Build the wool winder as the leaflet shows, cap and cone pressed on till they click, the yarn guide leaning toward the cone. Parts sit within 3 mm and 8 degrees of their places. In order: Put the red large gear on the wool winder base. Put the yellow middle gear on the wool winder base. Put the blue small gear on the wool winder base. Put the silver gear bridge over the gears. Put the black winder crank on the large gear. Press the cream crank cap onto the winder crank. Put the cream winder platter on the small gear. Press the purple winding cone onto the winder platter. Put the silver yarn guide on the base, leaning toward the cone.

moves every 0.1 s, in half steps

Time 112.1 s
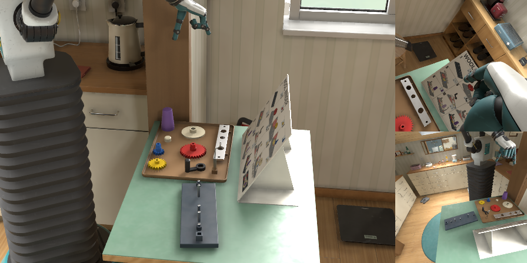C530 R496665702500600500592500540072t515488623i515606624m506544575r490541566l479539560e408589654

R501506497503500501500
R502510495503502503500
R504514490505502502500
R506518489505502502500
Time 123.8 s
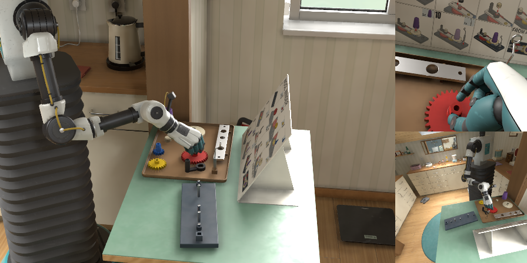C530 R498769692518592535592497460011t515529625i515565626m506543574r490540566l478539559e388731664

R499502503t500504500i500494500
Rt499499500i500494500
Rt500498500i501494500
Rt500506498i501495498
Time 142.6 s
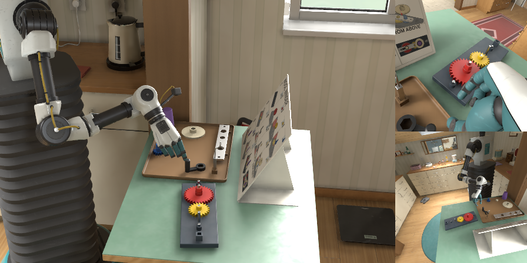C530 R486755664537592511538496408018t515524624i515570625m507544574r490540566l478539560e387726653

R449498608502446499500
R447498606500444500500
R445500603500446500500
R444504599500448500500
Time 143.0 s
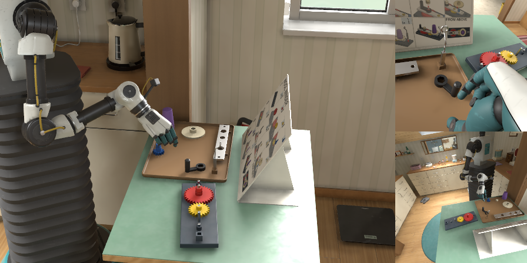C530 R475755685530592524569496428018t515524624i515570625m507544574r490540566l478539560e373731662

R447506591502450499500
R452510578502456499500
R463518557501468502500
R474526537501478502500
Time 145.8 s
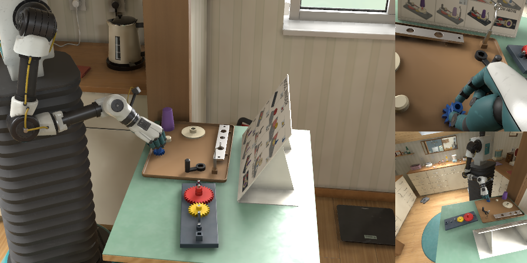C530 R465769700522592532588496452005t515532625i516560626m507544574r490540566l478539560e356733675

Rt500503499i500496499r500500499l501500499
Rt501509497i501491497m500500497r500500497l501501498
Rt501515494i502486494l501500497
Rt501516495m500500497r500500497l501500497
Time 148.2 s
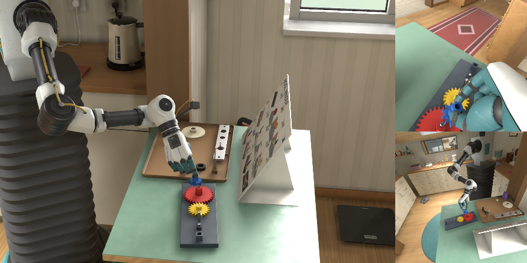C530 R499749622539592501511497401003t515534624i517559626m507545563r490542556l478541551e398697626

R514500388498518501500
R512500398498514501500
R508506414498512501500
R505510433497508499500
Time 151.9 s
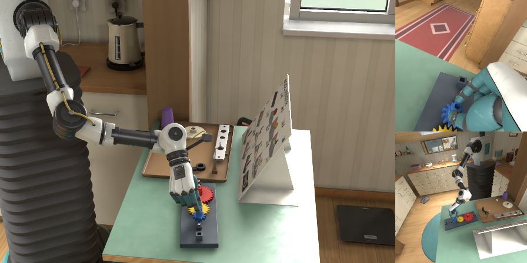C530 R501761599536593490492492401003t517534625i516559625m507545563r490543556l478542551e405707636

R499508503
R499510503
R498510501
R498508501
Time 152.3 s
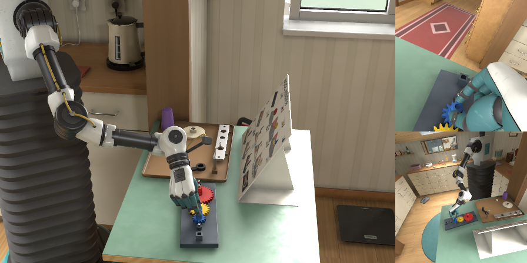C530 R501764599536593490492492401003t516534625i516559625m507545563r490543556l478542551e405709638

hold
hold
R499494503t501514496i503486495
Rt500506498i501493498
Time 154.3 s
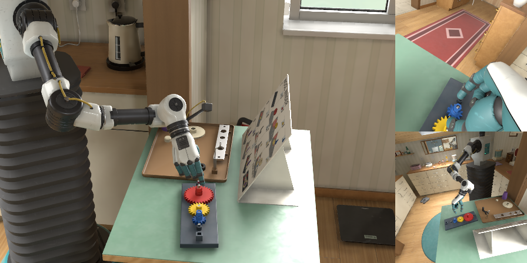C530 R503741613533594496510493401018t515524625i515570626m506543574r490540566l478539559e404693626

R523476614500458511500
R523490614500458511500
R524494616498456512500
R524498616498456512500
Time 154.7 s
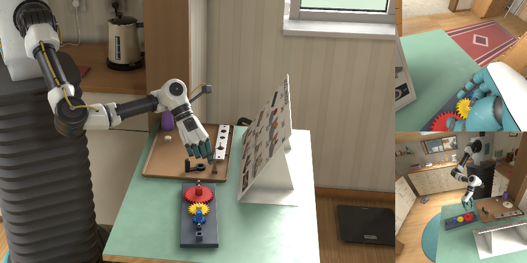C530 R508739635525597505539494408018t515524625i515570626m506543574r490540566l478539559e407705636

R525498617498456510500
R523498618496456510500
R522496616495458509500
R522496616495458509500
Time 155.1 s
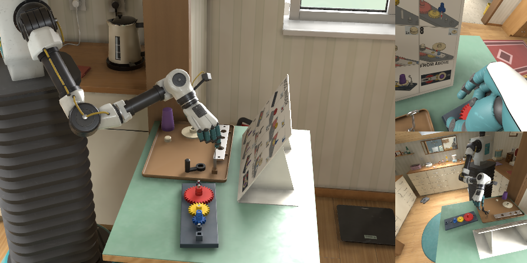C530 R512739658516598508564496423018t515524625i515570626m506543574r490540566l478539559e413717654

R522498616495456509500
R522498616493456509500
R522498616492458508500
R522500616492458506500
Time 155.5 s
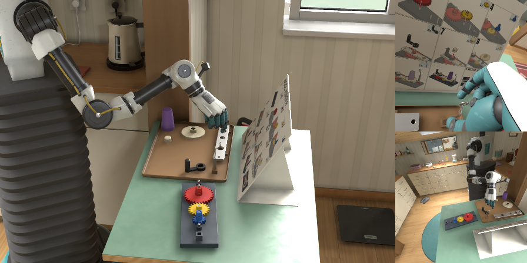C530 R517739681508599508584498446018t515524625i515570626m506543574r490540566l478539559e419722676

R521506615492458506500
R521518613492458506500
R518534607493460505500
R516556595493466503500
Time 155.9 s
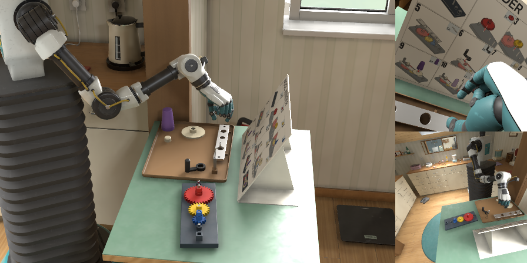C530 R521743703502600503596499472018t515524625i515570626m506543574r490540566l478539559e422722695

R510570576494472502500
R506578552496480502500
R501576530497488499500
R499568513
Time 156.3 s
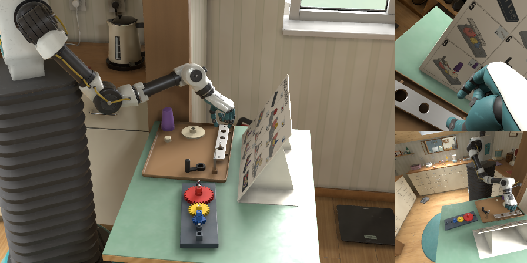C530 R523758715500600500599500486018t515524625i515570626m506543574r490540566l478539559e421722703

R498554505
R498534501
R498518501
hold
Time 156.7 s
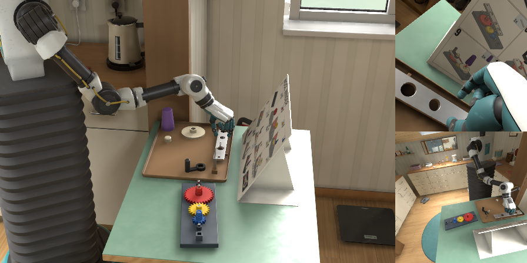C530 R523766715500600500599500487018t515524625i515570626m506543574r490540566l478539559e420723703

R498500501500500500500
hold
hold
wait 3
R496494500
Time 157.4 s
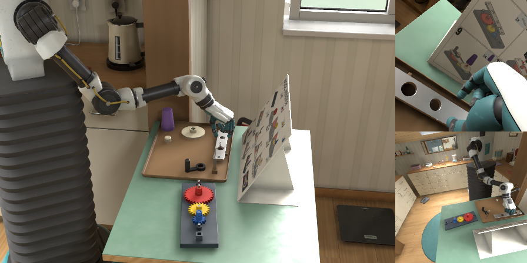C530 R523767715500600500599500487018t515524625i515570626m506543574r490540566l478539559e420723703

hold
hold
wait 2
Rt499495500i500507501m500500506
R498496501t499483502i502518502m499504524
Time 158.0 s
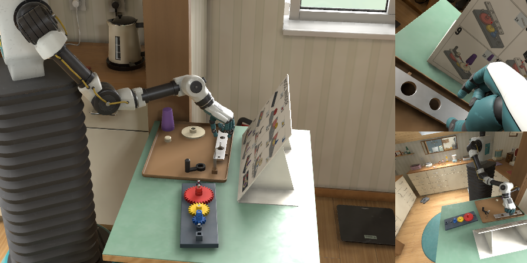C530 R523767715500600500599500487023t515521625i516575626m506543578r490540566l478539559e420723703

Rt500472500i505527500m498535546
Rt500471498i504525498m498559542
Rt501480497i506517497m501555523
Rm502529504
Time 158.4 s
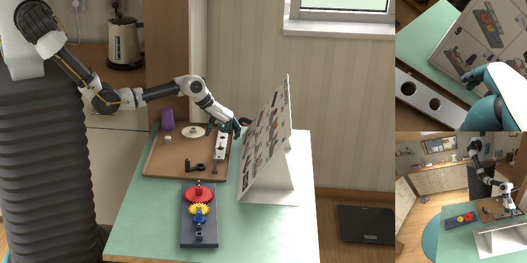C530 R523767715500600500599500487096t515489624i522604625m505600626r490540566l478539559e420723703

Rt500497499i503503499m502511499
hold
Rt500508501i500492501m500491500
R498498501t500516501i500488500m500487500
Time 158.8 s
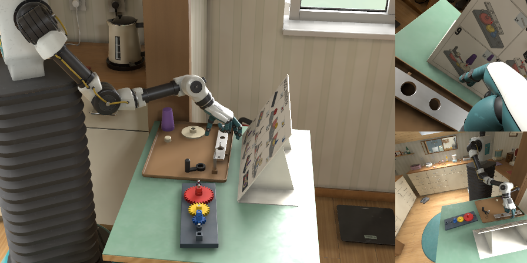C530 R523767715500600500599500487091t515493624i523598627m506599625r490540566l478539559e420723703

R498500501t500515501m500488500
R498500501t500512500m500488500
R498500501t500513500i501492499m500488500
R496500502t500512500i500487500m500488500
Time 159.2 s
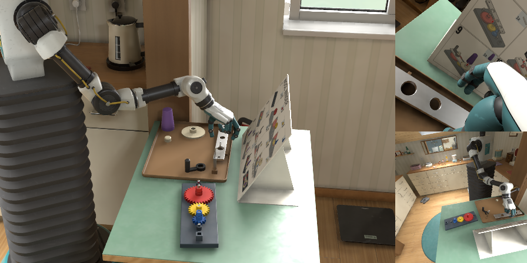C530 R523767715500600500599500487060t515511624i524587625m506583625r490540566l478539559e420723703

R496500502t500505500i500487500m500495500
Rt500503500i500495500m500496500
R498498501t500500499m500499500
R498498501t500506499i500499500m500496499r500500498l501500499
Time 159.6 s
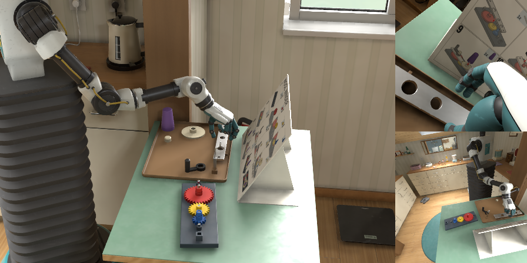C530 R523768715500600500599500487049t515515624i524579625m506579625r490540566l478539559e420723703

R498500501t499500500i500499500m500499500r500499500l501500500
Rt500506500i500496500m500497500r500500499
Rt500499500i500499500m500500501r500500501
R496498502t500499500
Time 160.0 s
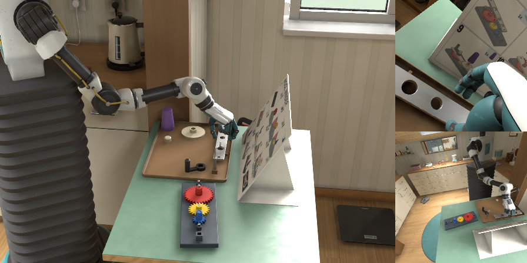C530 R523768715500600500599500487043t515519624i524576625m506576625r490540566l479539559e420723703

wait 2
R498496501
hold
R495500504
R491506504501500502500
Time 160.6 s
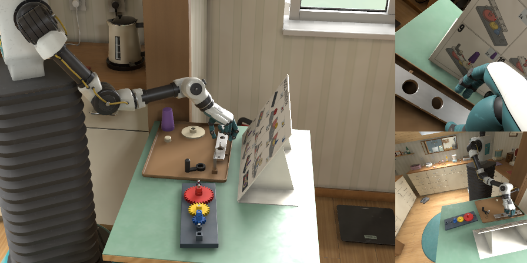C530 R523769716500600500599500487045t515517624i524577625m506577626r490540566l479539559e420723703

R489512505
R493512503
R496510502
R496508502
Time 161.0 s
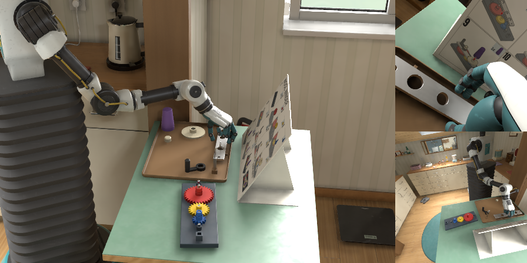C530 R522772716499600500599501487045t515517624i524577625m506577626r490540566l479539559e419724703

R496504502
R494504502
R494502502
R492502501
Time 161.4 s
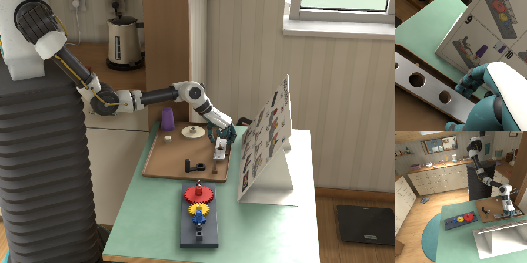C530 R521773716499600500599501487045t515517624i524577625m506577626r490540566l479539559e419724703

hold
hold
hold
Rt500505500i500495500m500494499
hold
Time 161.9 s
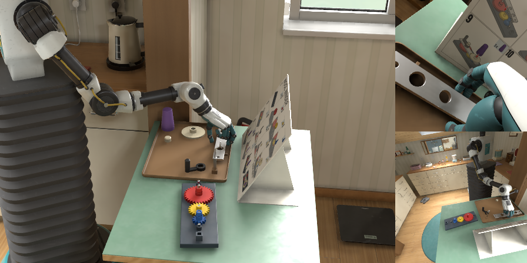C530 R521774716499600500599501487044t515518624i524576625m506576626r490540566l479539559e418724703

Ri500495500m500499500
Rt500503500i500495500
Rt500503500i500501500
Rt500501500i500499500m500498500
Rt501510498i499495499m500493498r500500498l500500499
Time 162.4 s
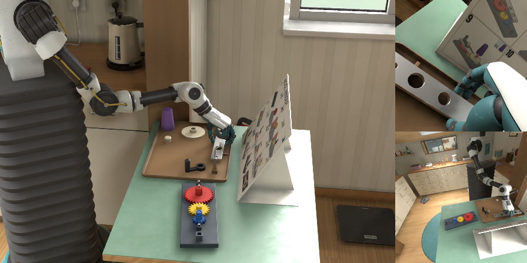C530 R521774716499600500599501487038t515521624i524573625m506574625r490540566l479539559e418724703

Rt502519496i499490498m500489497r500500497l500500497
Rt502523493i499488497m500489496
Rt502522494r500500497l501500498
Rt502523494i499487497m500489497r500500497l501501498
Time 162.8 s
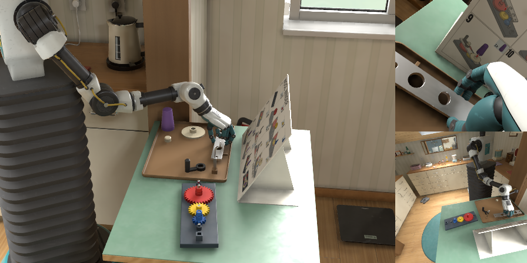C530 R521774716499600500599501487033t515524624i524571625m506571625r490540563l479540556e418724703

Rl501501498
Rr500500497l500500498
Rl500500498
R498490501r500501497l500500498
R498478501
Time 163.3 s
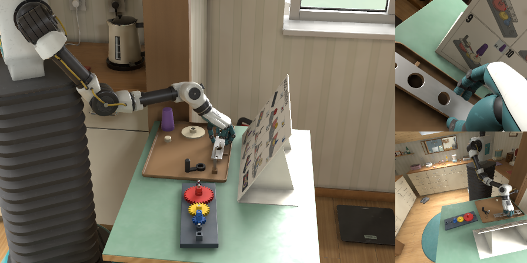C530 R521773716499600500599501487033t515523624i524571625m507571625r490540559l479540553e418724703

R498456501t502523493r500501498l500501498
R498434501499498498500
R497408497499494498500
R494390492500488500500r499501499
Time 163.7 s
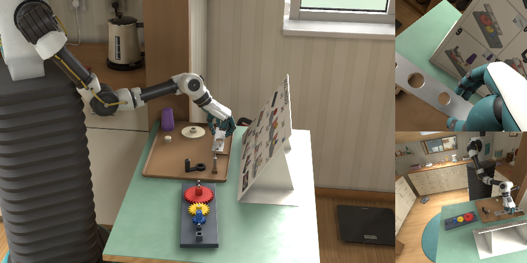C530 R521765716500600500599500488033t515524624i524571625m507571625r490541557l478541551e419724703

R491386484500478500500
R488394477500466500500
R487414473500458500500r500502499
R486438471501456502500
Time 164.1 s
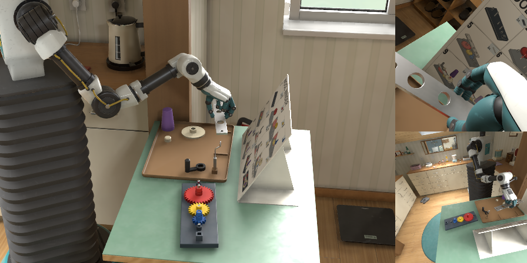C530 R519743712500600500600500508033t515524624i524571625m507571625r490542556l478541551e422723694

R485462469501454502500
R485478469500454500500
R485488469500454500500
R486492471500454500500
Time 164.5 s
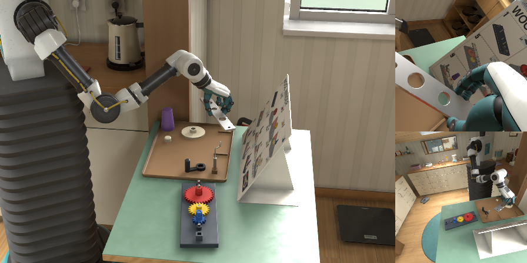C530 R517738706500600500592500539033t515524624i524571625m507571625r490543556l478541551e423720680

R486494471501456502500
R486496471503456501500
R486494471502458499500
R487494475502462499500
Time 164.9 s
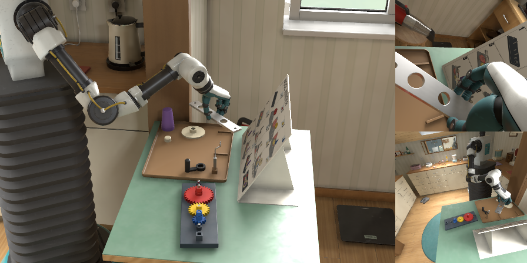C530 R515738700500600500576500564033t515524624i524571625m507571625r490543556l478541551e424716667

R489496479500468500500
R491496484500474500500
R492496490500482500500
R493494494500490500500
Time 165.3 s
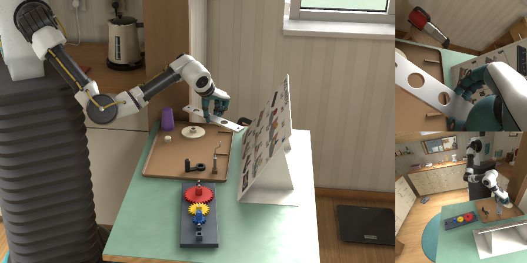C530 R513738696500600500563500577033t515524624i524571625m507571625r490543556l478541551e425712662

R495494498500494500500
R497496499
hold
hold
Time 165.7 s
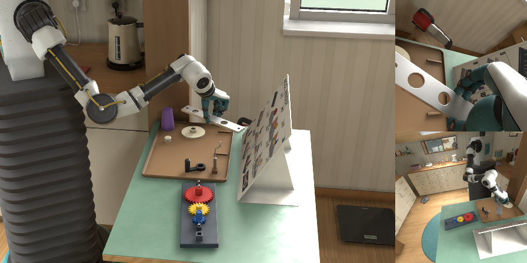C530 R513738696500600500561500579033t515524624i524571625m507571625r490543556l478541551e425712661

hold
hold
B498498502
B496495506
B493492510
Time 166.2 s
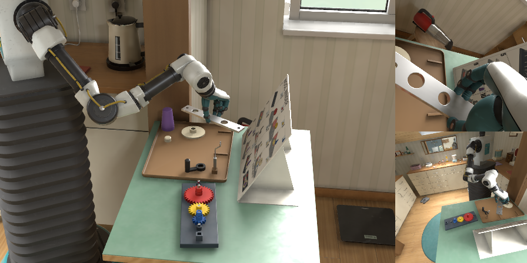C530 R513738696500600500560500580033t515524624i524571625m507571625r490543556l478541551e425712660

B490489513
B487485516
R496494500 B485482520
B483480523
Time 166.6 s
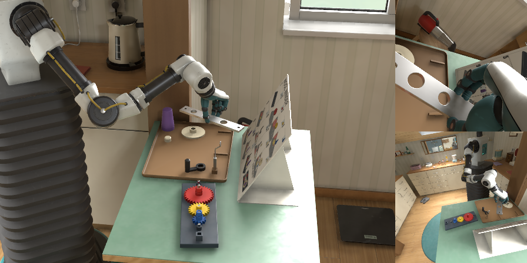C530 R512738696500600500556500583033t515524624i524571625m507571625r490543556l478541551e426712656

B481477526
B479474530
B477471531
B474468531
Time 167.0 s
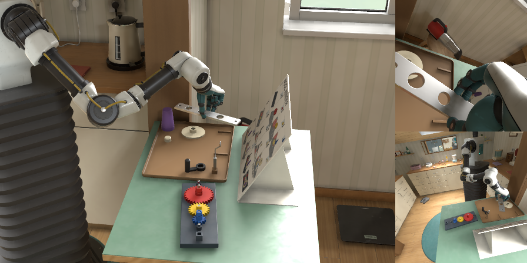C530 R508736700501600499548500588033t515524624i524571625m507571625r490543556l478541551e430712651

B471465533
B471465537
Rt503523493m499489496 B472464541
B473465542
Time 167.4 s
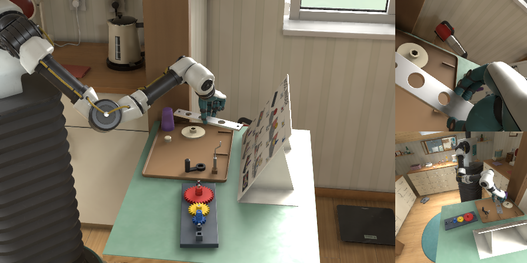C530 R511738694499600500540500592033t515524624i524571625m507571625r490543556l478541551e434710640

B472461548
B472462546
B469463542
B469465540
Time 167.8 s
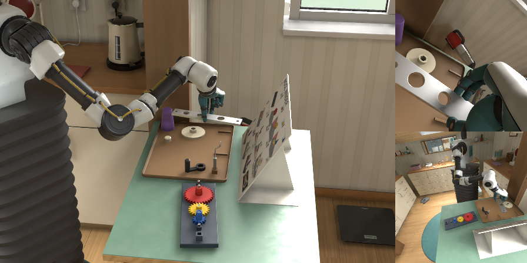C530 R508737696500600500527500596033t516524624i524571625m506571625r490543556l478541551e440710625

B470466540
B471466540
B473466539
B474467538
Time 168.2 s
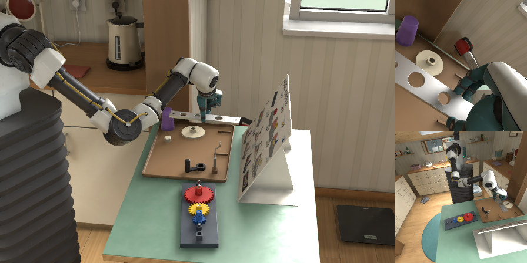C530 R507738697500600500515501599033t516524624i524571625m506571625r490543556l478541551e447710619

B474467537
B475469534
B476472532
B478474530
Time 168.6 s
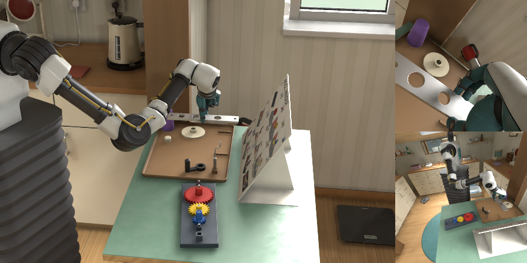C530 R505737695500600500506500600033t516524624i524571625m506571625r490543556l478541551e454710612

B480477527
B483479524
B485481520
B486482517
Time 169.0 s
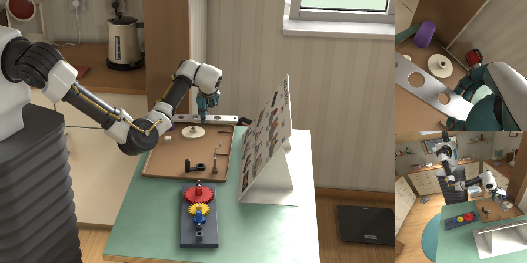C530 R505737694499600500499500600033t516524624i524571625m506571625r490543556l478541551e458711611

B488485514
B492490511
B495495507
hold
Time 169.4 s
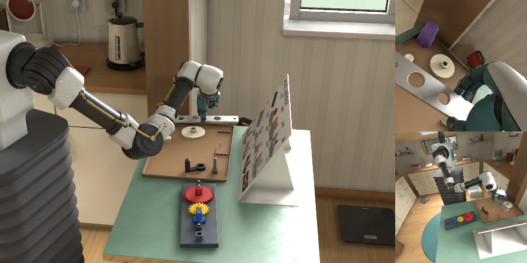C530 R505738694499600500496500600033t516524624i524571625m506571625r490543556l478541551e459712612

hold
hold
hold
hold
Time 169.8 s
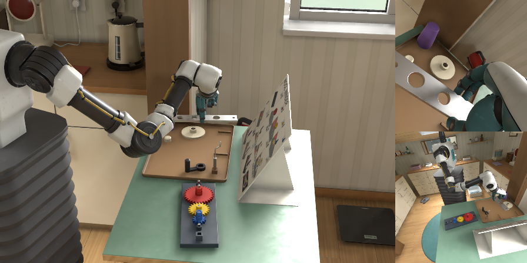C530 R504738695500600500496500600033t516524624i524571625m506571625r490543556l478541551e459712612

hold
hold
hold
R499498496500496500500
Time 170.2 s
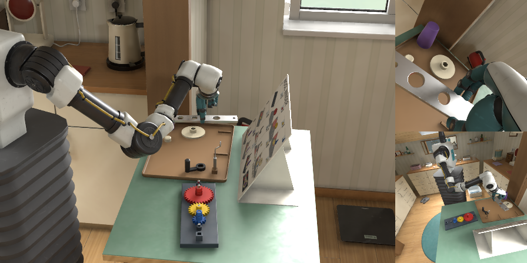C530 R504738695500600500496500600033t516524624i524571625m506571625r490543556l478541551e459712612

R502500488500492500500
R508500475500484500500
R511500464500476500500
R516498450500468500500
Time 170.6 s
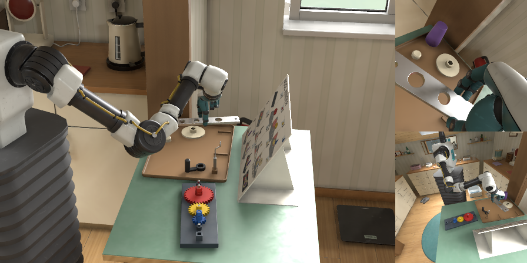C530 R507738690500600500483500599033t516524624i524571625m506571625r490543556l478541551e462709609

R516498442500462500500
R515500438500458500500t501523493
R516498436500458500500
R513498433500458500500
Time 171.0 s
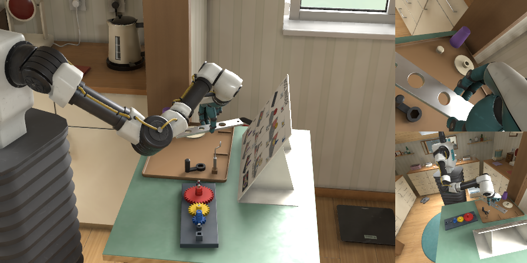C530 R510738677500600500457500590033t515524624i524571625m506571625r490543556l478541551e467703602

R511498432500458500500
R506500428500456500500
R502500427500456500500
R499500424498456499500
